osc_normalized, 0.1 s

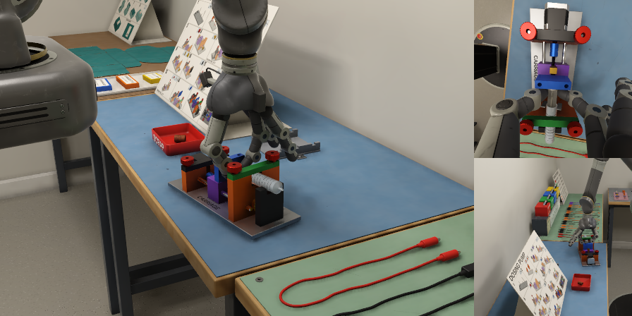R 443 82 89, -1 6 -100, 99 14 0, 16, tips 0 -21 175, 30 115 165, 0 18 178, -30 108 170. Camera -17 -755 494, 45 81 -38, 87 -49 -2

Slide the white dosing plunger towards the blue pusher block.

[-0.001, -0.010, 0.000, -0.019, 0.002, 0.000, 0.70, 0.000, -0.008, -0.001, 0.000, 0.000, 0.000, 0.000, 0.008, 0.001, 0.000, 0.000, 0.000]
